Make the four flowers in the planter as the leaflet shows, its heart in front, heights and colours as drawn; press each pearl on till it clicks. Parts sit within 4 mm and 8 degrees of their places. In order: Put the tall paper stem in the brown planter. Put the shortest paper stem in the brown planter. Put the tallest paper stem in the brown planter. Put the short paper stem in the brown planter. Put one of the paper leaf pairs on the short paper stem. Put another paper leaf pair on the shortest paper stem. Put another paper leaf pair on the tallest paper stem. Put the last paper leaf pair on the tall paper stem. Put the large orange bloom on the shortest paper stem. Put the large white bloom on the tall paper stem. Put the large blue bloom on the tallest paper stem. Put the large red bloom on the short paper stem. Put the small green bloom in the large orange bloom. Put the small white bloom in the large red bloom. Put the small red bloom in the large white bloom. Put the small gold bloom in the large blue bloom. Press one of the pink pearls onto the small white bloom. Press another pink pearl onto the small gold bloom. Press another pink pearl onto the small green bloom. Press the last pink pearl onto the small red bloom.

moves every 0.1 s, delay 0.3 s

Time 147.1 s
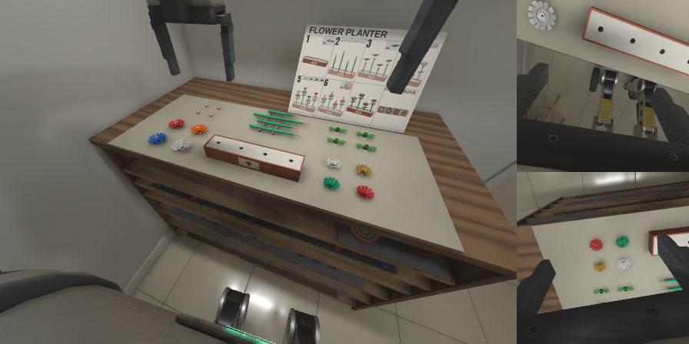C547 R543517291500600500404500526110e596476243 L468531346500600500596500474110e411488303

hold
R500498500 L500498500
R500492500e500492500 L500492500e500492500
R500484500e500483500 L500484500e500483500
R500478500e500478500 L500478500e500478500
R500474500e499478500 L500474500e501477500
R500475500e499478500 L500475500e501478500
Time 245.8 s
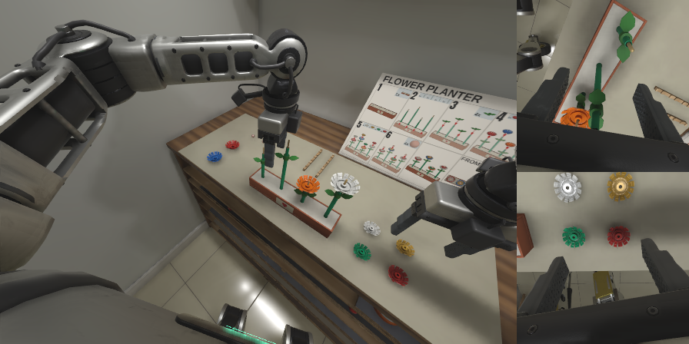C547 R574584283500600500588500452079e623520230 L504575335500600500543500590070e433522322

L460523531
L460524530
L461524530
L461524530
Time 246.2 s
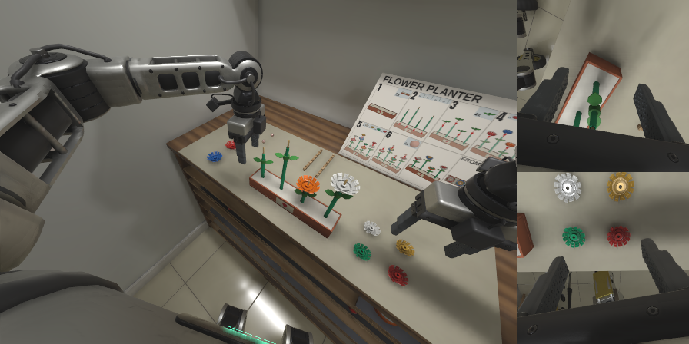C547 R574584283500600500588500452079e623520230 L489584347500600500543500590071e421527320

L460523530
L461523530
L464524528
L474521520
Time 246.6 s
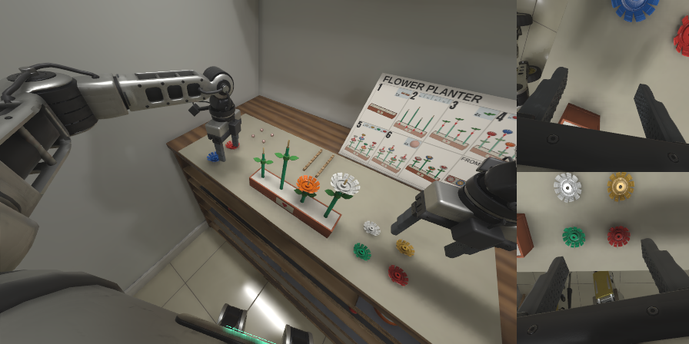C547 R574584283500600501588500452079e623520230 L470596362500600499543501590073e414532318

L488516510
L498510503
hold
hold
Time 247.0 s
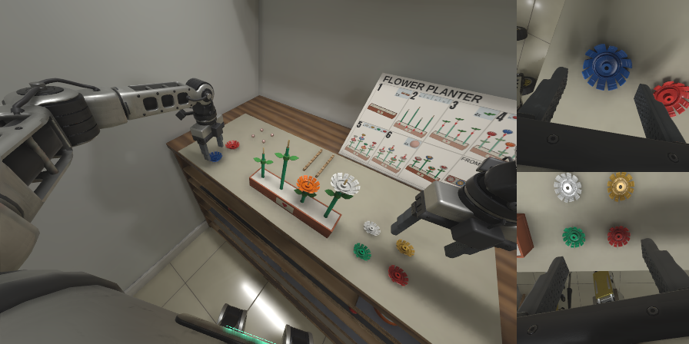C547 R574584283500600500588500452079e623520230 L455605373500600499543501590073e413537317

hold
hold
L500506500500501500500
L500512500
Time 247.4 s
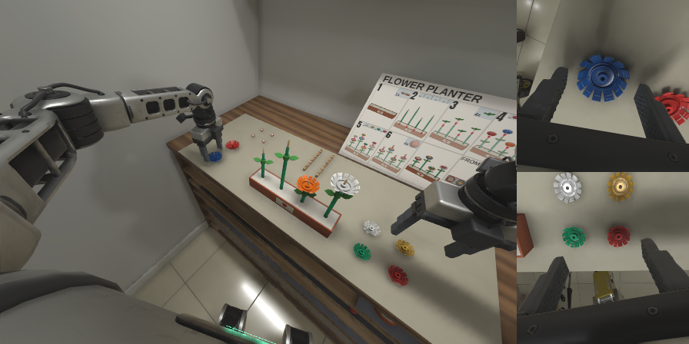C547 R574584283500600500588500452079e623520230 L454609375500600500543500590073e414538317

L501511500
L501507500
hold
hold
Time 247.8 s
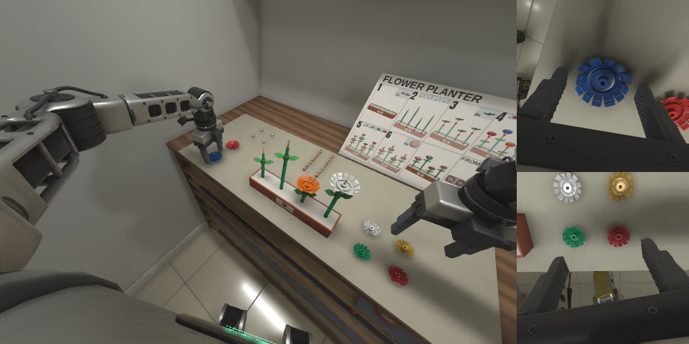C547 R574584283500600500588500452079e623520230 L454612375500600500544500590073e414539317

L500500500501500500480
hold
L499500500500500500500
hold
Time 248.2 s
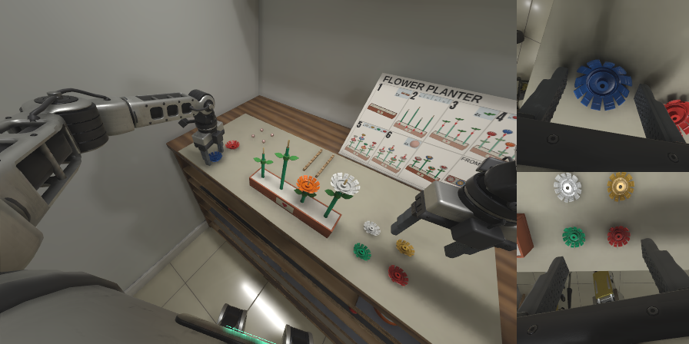C547 R574584283500600500588500452079e623520230 L454613375500600500544500590073e415540317

L500498500
L501489499
L503479497e496488500
L514471490e497484501
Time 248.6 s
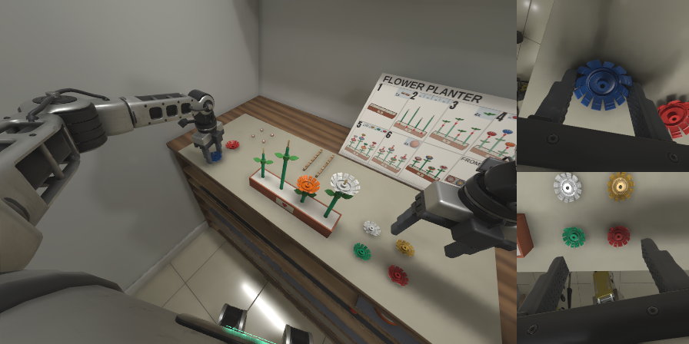C547 R574584283500600500588500452079e623520230 L454613375500600500544500590055e414540317

L525468482e499483502
L531467478
L532467476
L533467476
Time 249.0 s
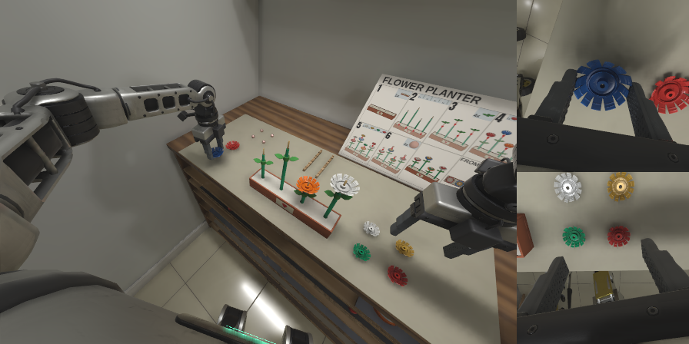C547 R574585283500600500588500452079e623520230 L458604372500600500544499590054e413536317

L533468476
L534468475
L533467475
L533468476
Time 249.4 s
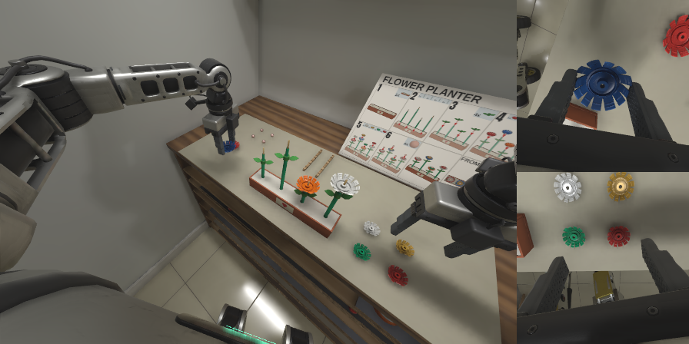C547 R574584283500600500588500452079e623520230 L470591363500600501544499590054e414529318

L534468476
L534468475
L533467476
L533468476499499500500
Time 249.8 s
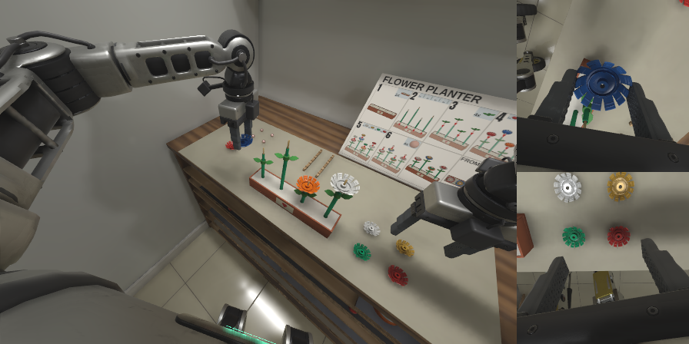C547 R574584283500600500588500452079e623520230 L487575350500600501544499590054e420523320

L533468476
L532469476e528480499
L530473478e527480497
L522489484
